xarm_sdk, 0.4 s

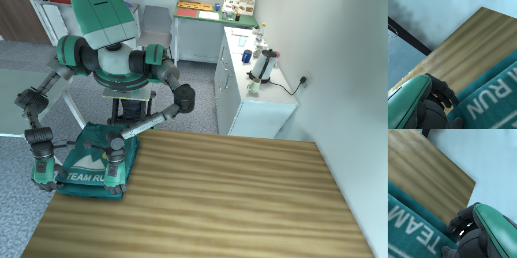R 615 -122 85, -15 -1 -99, 99 0 -15, 24, tips 15 27 124, 21 66 125, 4 66 125, -13 67 122, -28 69 110. L 616 105 84, -13 1 -99, -99 5 13, 25, tips 15 -27 125, 21 -67 125, 4 -67 125, -13 -67 122, -28 -69 109. Base. Camera 913 361 829, -64 7 -76, -1 99 10
right.set_servo_cartesian([615.1, -122.3, 84.7, -171.2, 0.7, 90.4])
right.set_gripper_position(213)
right.move_thumb(14.8, 27.3, 124.3)
right.move_index(21.1, 66.4, 125.4)
right.move_middle(4.3, 66.4, 125.3)
right.move_ring(-12.5, 66.8, 121.5)
right.move_little(-28.0, 69.0, 109.6)
left.set_servo_cartesian([615.7, 105.3, 84.4, 172.3, 0.3, -93.2])
left.set_gripper_position(220)
left.move_thumb(14.9, -27.1, 124.5)
left.move_index(20.9, -66.6, 125.2)
left.move_middle(4.1, -67.1, 125.5)
left.move_ring(-12.7, -67.5, 121.9)
left.move_little(-27.8, -69.3, 109.0)
base.move(0.0, 0.0, 0.0)

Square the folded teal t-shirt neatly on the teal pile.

right.set_servo_cartesian([614.4, -122.5, 81.2, -171.3, 0.7, 90.4])
right.set_gripper_position(210)
right.move_thumb(14.7, 27.7, 124.3)
right.move_index(21.2, 66.6, 125.1)
right.move_middle(4.3, 66.3, 125.4)
right.move_ring(-12.6, 67.2, 121.6)
right.move_little(-27.9, 69.3, 109.6)
left.set_servo_cartesian([615.6, 105.0, 81.5, 172.3, 0.4, -93.2])
left.set_gripper_position(221)
left.move_thumb(15.2, -27.2, 123.7)
left.move_index(20.8, -66.8, 125.3)
left.move_middle(4.1, -67.2, 125.2)
left.move_ring(-12.8, -67.8, 122.0)
left.move_little(-27.7, -69.7, 108.9)
